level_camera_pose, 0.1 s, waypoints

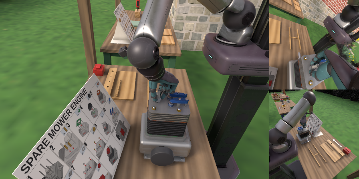R 95 391 498, 0 100 1, 71 0 70, 15, tips 15 31 124, 24 61 126, 6 61 125, -10 43 56, -22 42 51. Base. Camera 628, 1 59 81, 100 -3 0
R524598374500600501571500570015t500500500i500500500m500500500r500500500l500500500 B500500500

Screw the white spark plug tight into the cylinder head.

R524598375500600500571500570001t503516495i499492497m500494497 B499500500
